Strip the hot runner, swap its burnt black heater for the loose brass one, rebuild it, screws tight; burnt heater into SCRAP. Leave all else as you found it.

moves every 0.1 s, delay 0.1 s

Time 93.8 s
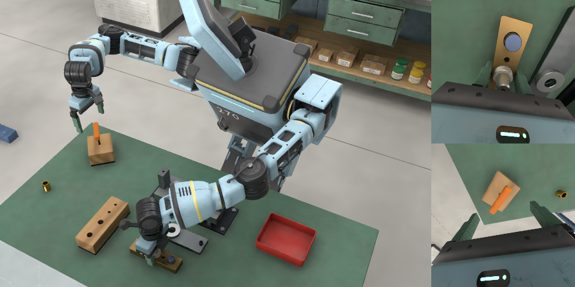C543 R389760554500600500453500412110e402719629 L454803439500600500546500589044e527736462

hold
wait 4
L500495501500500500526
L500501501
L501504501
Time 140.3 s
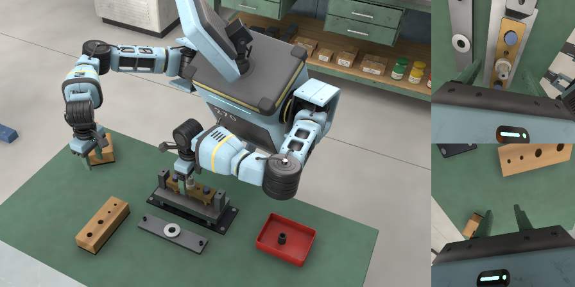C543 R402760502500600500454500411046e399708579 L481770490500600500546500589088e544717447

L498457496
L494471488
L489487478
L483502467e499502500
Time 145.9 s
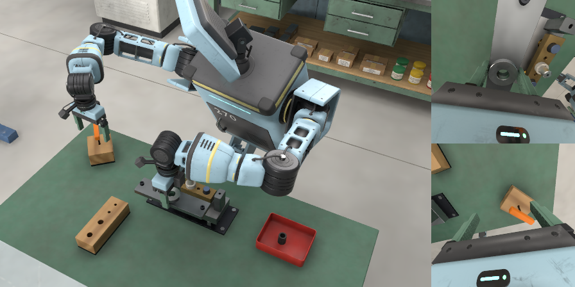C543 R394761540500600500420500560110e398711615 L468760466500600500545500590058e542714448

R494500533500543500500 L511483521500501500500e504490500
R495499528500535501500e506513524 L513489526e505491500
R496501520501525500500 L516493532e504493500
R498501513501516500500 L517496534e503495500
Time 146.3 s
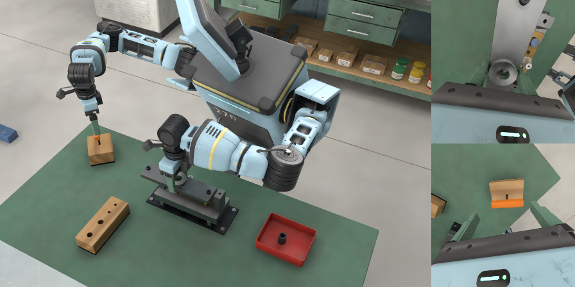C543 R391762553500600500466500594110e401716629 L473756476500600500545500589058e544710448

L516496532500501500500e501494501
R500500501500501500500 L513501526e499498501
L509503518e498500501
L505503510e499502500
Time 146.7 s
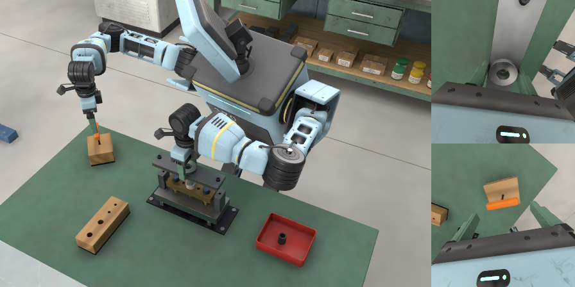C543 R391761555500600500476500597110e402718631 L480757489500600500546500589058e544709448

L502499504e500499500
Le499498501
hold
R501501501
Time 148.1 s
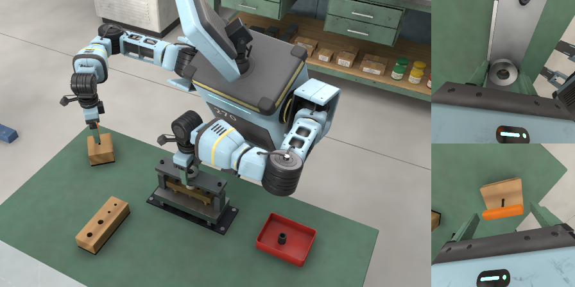C543 R391775555500600500475500597110e401721631 L480766490500600500546500589058e544714447

R501510501 L500505501e498501501
L500504501e499502500
L500503501e500500500
L501504500e501503499
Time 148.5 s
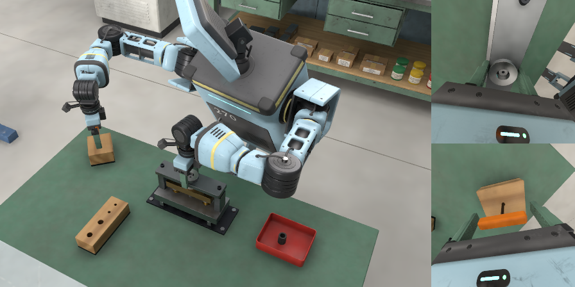C543 R391780555500600500475500597110e401722632 L480770490500600500546500589058e544715447

L500499500
hold
L500498501500500500500
hold
L500495500
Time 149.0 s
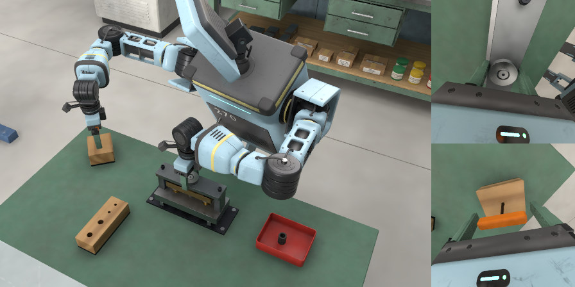C543 R391780556500600500475500597110e401722632 L480772490500600500546500589058e544717447

hold
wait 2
R500500500500500500468 L500500500500500500520
hold
R500500500
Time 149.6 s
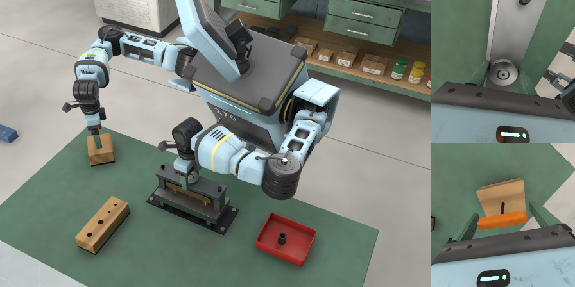C543 R391780556500600500475500597100e401722632 L480772490500600500546500589058e544717447

hold
R500499500 L501500500
R500490500 L501491501
R500477500 L500480501
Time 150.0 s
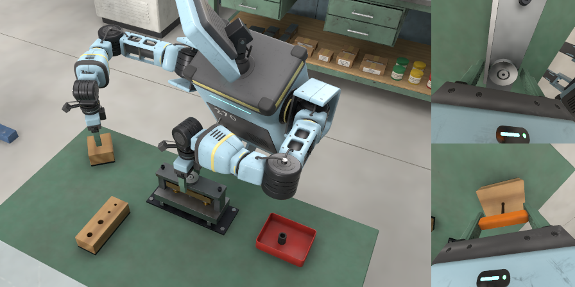C543 R391780556500600500475500597083e401722632 L480771490500600500546500589078e544717447

R500463500 L501468499
R501453499500499500500 L502460496
R504456497500493500500 L503465486
R508466494500484500500 L505478475
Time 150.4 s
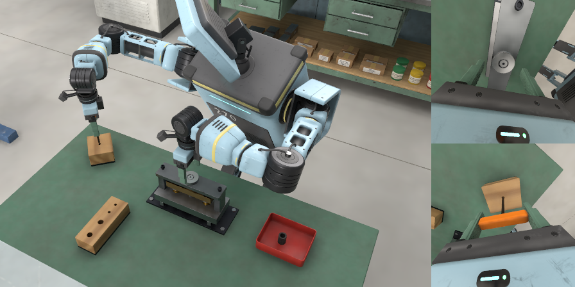C543 R391765555500600500474500597083e401720631 L481758490500600500546500589078e545710447

R514478488501472500500e497487488 L508493461
R521486484501461500500e496487483 L511502448
R525491481500454499500e496489482 L513506441
R526493480500451499500e496489480 L514507439
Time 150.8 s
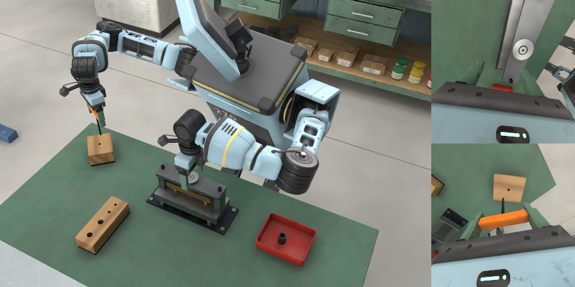C543 R397754551499600500438499578083e400714626 L484753473500600500546500589078e554710444

R525493481500450499500e497488479 L514508439
R525493481500450500500e497490478 L513507439
R526493480500450500500e497491477 L513507439
R526492480500450499500e498489477 L513506439
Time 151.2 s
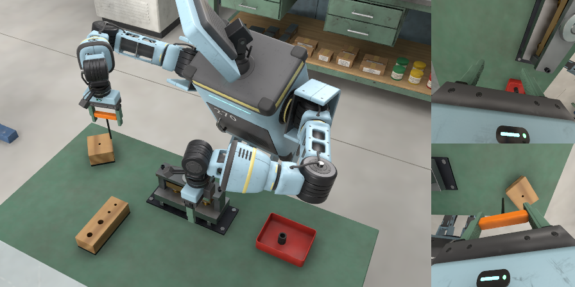C543 R409751542500600500401500514083e398710617 L490757446500600501546499589078e565714441

R526493481500450499500e500488475 L513507441
R525493481500450499500 L511506446
R526493480500450499500 L509505457
R525492480500450500500 L506503470
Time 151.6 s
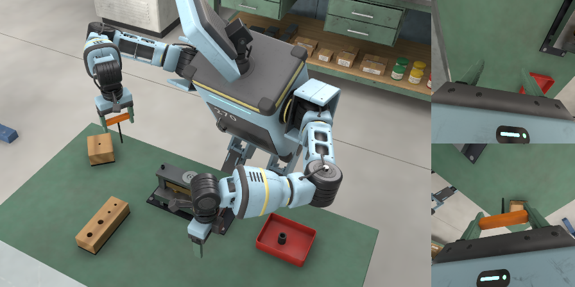C543 R420748533500600500420500441083e398705605 L495759420500600501546499589078e568717440

R525493481500450500500e503492471 L503502484
R526493481500450499500e504493471
R526492481500450499500e505494471 L499500500
R525493480500450499500e506496469
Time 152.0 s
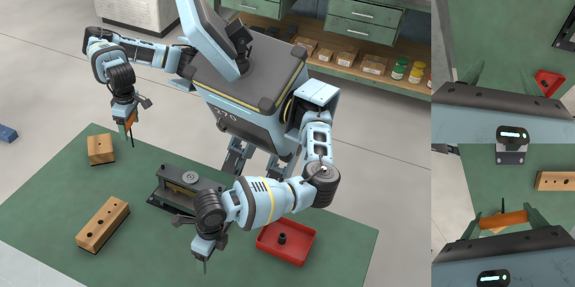C543 R431744524500600500484500401083e398702592 L497760411500600500546500589078e567717440

R526493480500450500500e507496469
R526493480500450500500e508498469
R526492481500450499500e510500468
R526492481500450499500e511500469
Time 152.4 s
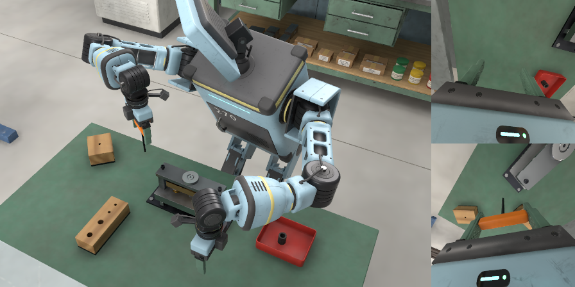C543 R443741515500600500557500418083e401700578 L496760412500600500546500589078e567717440

R524493481500451500500e512500470
R523494482500454500500e512501472
R519495486500464499500e510502478
R513496490500475499500e508502484
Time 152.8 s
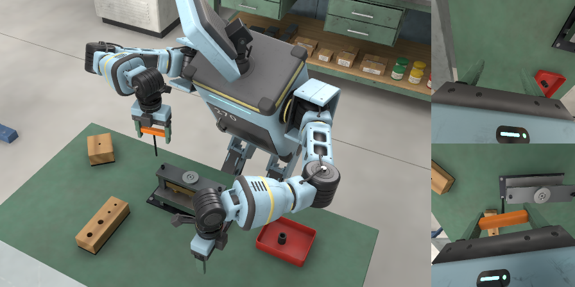C543 R454738506500600500598500478083e406701564 L496760412500600500546500589078e567717440

R506499495500486500500e505501491 L500500500
R502499498
hold
hold
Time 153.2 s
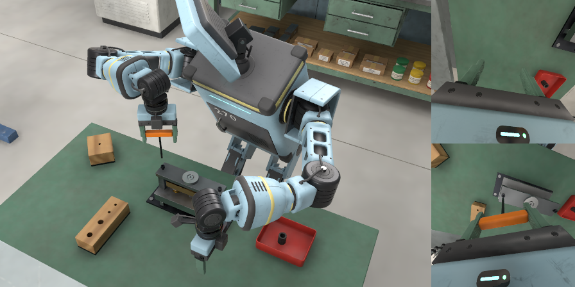C543 R457737503500600500600500503083e409701559 L496760411500600500546500589078e567717440

R500500500500500500500
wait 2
R500508499500498500490
R500516498500497500500
R500517498500497500500
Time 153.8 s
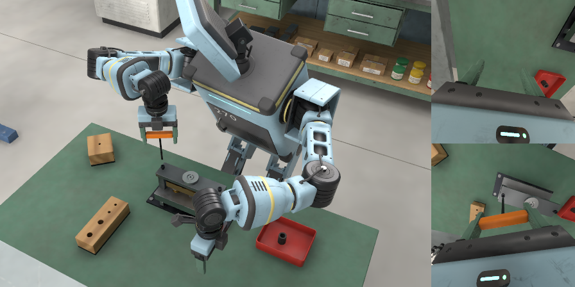C543 R457739503500600500600500505083e408702559 L497760412500600500546500589078e567717440

R499515498500497500500
R500510499
R500506500
R500505500
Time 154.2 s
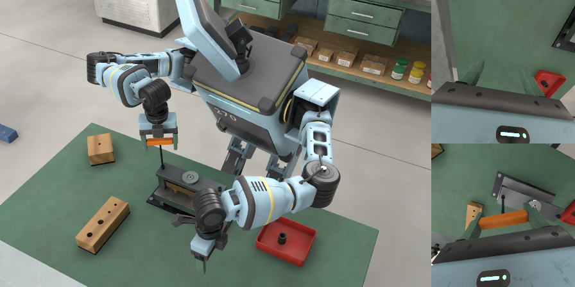C543 R457745502500600500600500508083e408706558 L496760412500600500546500589078e567717440

R500506500
hold
hold
hold
hold
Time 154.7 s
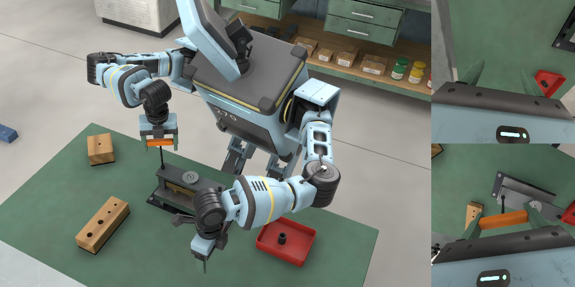C543 R457745502500600500600500508083e407706558 L497760412500600500546500589078e567717440

R500495500
R500486500e502490502
R500479500
R500480500
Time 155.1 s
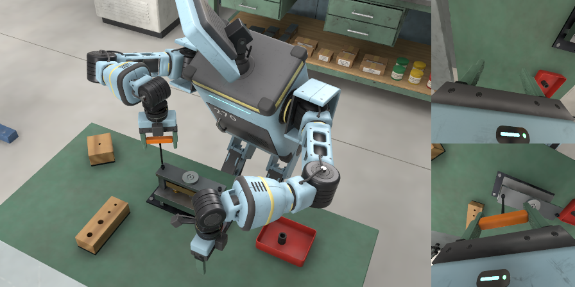C543 R457742502500600500600500508083e408705559 L496760411500600500546500589078e567717440

R500488500
hold
hold
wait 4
R500507500
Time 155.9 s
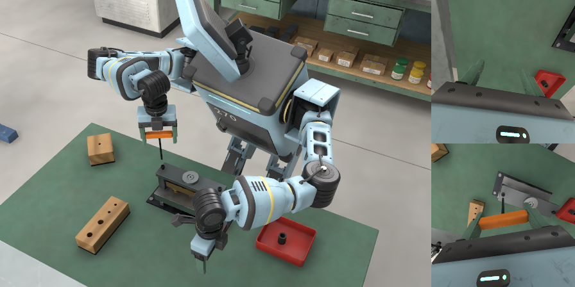C543 R457737502500600500600500508083e409702559 L496760412500600500546500589078e567717440

R501514500500499500500
R500516500
R500514500500499500500
R500510501
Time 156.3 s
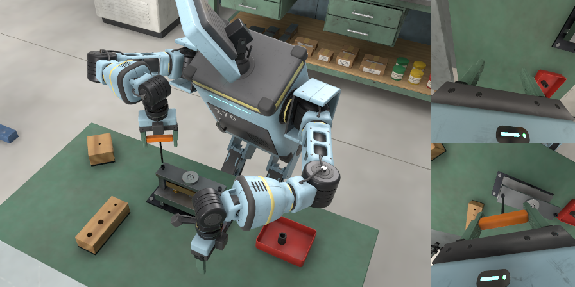C543 R457742502500600500600500509083e408705558 L496760412500600500546500589078e567717440

R500506500
R500505500
R500506500
hold
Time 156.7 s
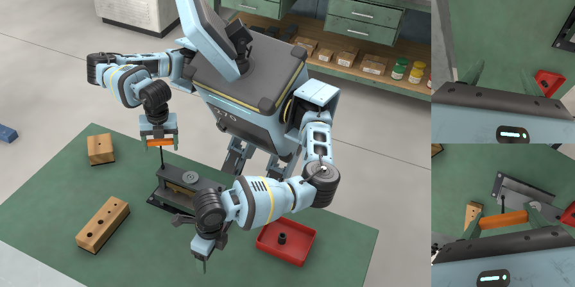C543 R457746502500600500600500509083e407707558 L496760412500600500546500589078e567717440

hold
hold
R500500500499521500500e499493505
R500500500499543500500
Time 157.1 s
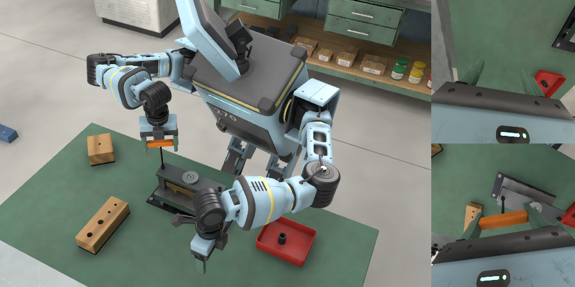C543 R457747502500600500600500509083e407707558 L496760412500600500546500589078e567717440

R500500500499551500500e501490504
R500500500499551500500
R500500500499551500500e502489504
R500500500500551500500
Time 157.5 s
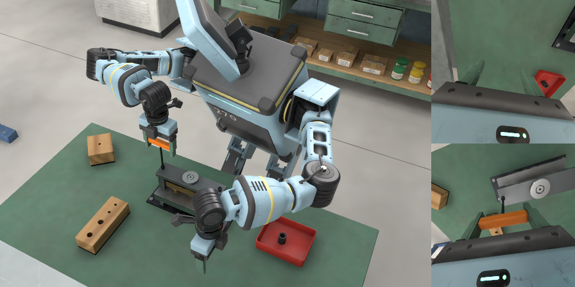C543 R457747503500600500581500442083e408703560 L496760412500600500546500589078e567717440

R500500500500552500500e502489504
R500500500499552500500
R500500500499551500500e502489505
R501500500499551500500
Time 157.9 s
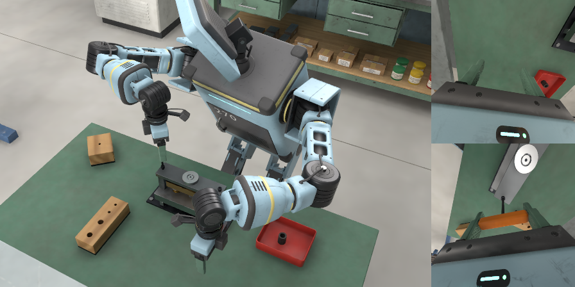C543 R457747503500600500516500401083e408698562 L496760412500600500546500589078e567717440

R501500500500551501500e504487504
R501500500500551500500
R501500500499551500500
R501500500499551500500e505487504
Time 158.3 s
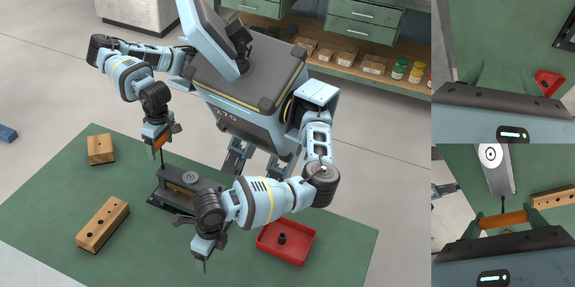C543 R457747503500600500442500419083e410693564 L496760412500600500546500589078e567717440

R501500500499552500500
R501500500499552500500e506487504
R501500499500551500500
R501500499500551500500e508486503
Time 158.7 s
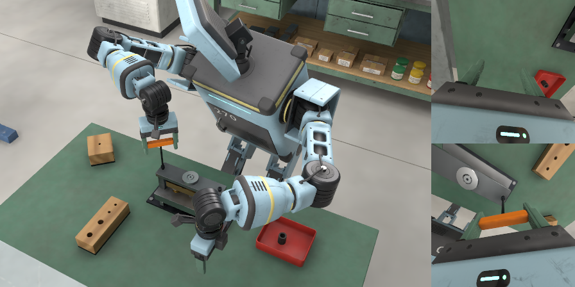C543 R457747503500600500401500484083e412687565 L496760412500600500546500589078e567717440

R500500499499551501500
R500500500499551501500e509485504
R500500499499550501500e505491502
R500500499499549501500
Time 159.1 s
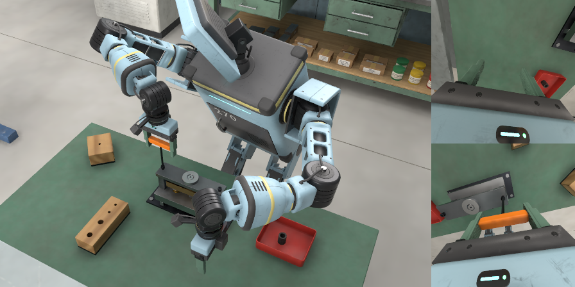C543 R458747503500600500419500559083e416681567 L497760412500600500546500589078e567717440

R500500499499549500500e499502499
R500500499499549500500
R500500499499549501500e498503499
R500500499500549501500
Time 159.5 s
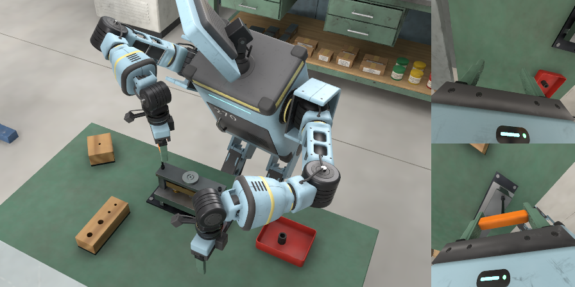C543 R458747503500600500481500598083e417680567 L496760412500600500546500589078e567717440

R499497499500534500500
R500494500499512500500e499502501
R500495500499484500500e492513498
R500499501500460500500
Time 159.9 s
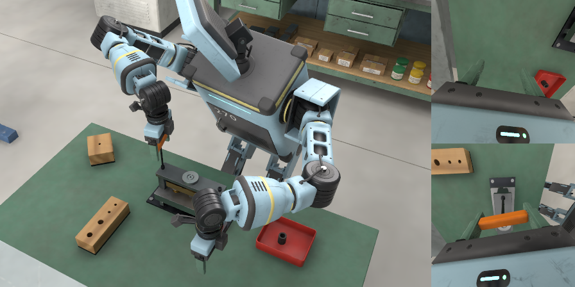C543 R458746503500600500529500596083e416680567 L497760411500600500546500589078e567717440

R500500500501449500500
R500500500501446500500
R500500501500446499500e494513497
R500500501500447499500
